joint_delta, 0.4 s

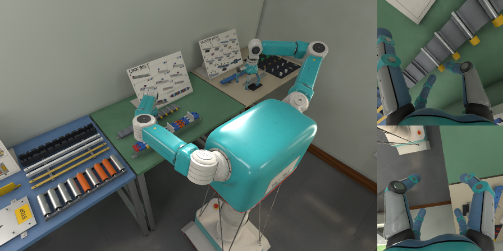R joints 116 92 -99 117 114 -88 99, 374 -362 249, -1 -2 -100, 58 -81 1, 96, tips 0 -55 123, 55 0 123, 0 54 123, -55 0 123. L joints 83 30 -80 56 -98 73 -44, 633 164 48, 21 1 -98, 5 -100 0, 28, tips 0 20 123, 96 0 109, 0 -21 123, -96 0 108. Torso joints 443. Base. Camera -261 594 951, 55 -45 -70, -62 -79 2

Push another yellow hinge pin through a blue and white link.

R500500500500500500500501t500500500i500500500m500500500 L491500496505494490505499i500500500m500500500r500500500 B500500500
